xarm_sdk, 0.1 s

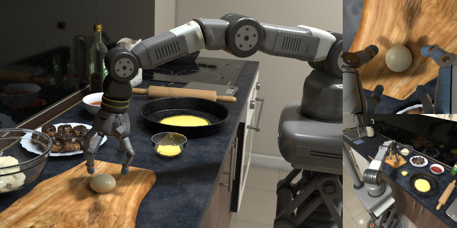R 506 316 82, 15 9 -99, 97 -23 12, 89, tips 0 -51 123, 51 0 123, 0 51 123, -51 0 123. Camera 142 1112 510, 24 -91 -34, -96 -27 2
arm.set_servo_cartesian([506.1, 315.9, 82.3, 173.0, -7.0, 77.5])
arm.set_gripper_position(602)
arm.move_thumb(0.0, -51.5, 123.4)
arm.move_index(50.7, 0.0, 123.4)
arm.move_middle(0.0, 51.3, 123.1)
arm.move_ring(-50.7, 0.0, 123.4)

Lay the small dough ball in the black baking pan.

arm.set_servo_cartesian([514.0, 318.9, 62.5, 171.5, -8.4, 78.2])
arm.set_gripper_position(607)
arm.move_thumb(0.0, -51.1, 123.4)
arm.move_index(51.5, 0.0, 123.4)
arm.move_middle(0.0, 51.7, 123.0)
arm.move_ring(-51.5, 0.0, 123.4)
